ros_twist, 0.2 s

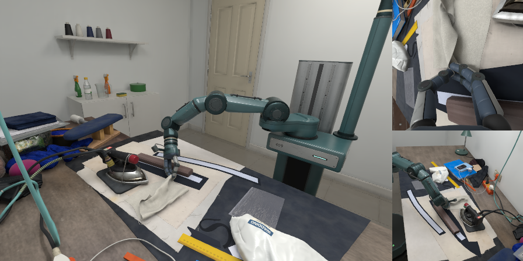R 520 -324 27, 46 54 -71, 7 -81 -58, 0, tips 0 -13 122, 10 -6 120, -10 -5 120. Camera 967 199 485, -70 -62 -36, -67 74 3

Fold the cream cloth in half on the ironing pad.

twist: {linear: {x: 0.001, y: -0.007, z: 0.000}, angular: {x: 0.00, y: 0.00, z: 0.00}}
gripper: {position: 0.000}
thumb: {thumb_x: 0.000, thumb_y: 0.000, thumb_z: 0.000}
index: {index_x: 0.000, index_y: 0.000, index_z: 0.000}
middle: {middle_x: 0.000, middle_y: 0.000, middle_z: 0.000}
